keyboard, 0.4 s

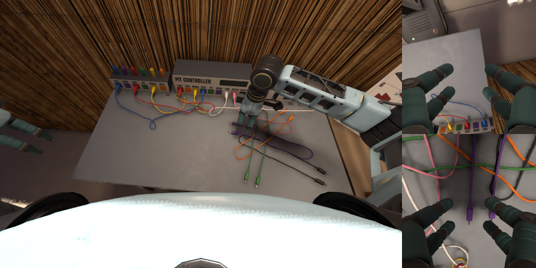R 171 487 311, 1 100 0, -30 0 -95, 41, tips 18 -28 131, 19 28 131, -19 28 131, -19 -29 131. L -416 329 149, 0 100 0, -95 0 30, 41, tips 18 28 131, 19 -28 131, -19 -28 131, -19 28 131. Base. Head 0 63. Camera 543, 0 89 45, 100 0 0

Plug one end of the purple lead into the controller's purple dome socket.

R> a2 f29 s3 k1 e3 l2 x11 thumb 0 7 0 index 0 -6 0 middle 0 -5 0 ring 0 6 0
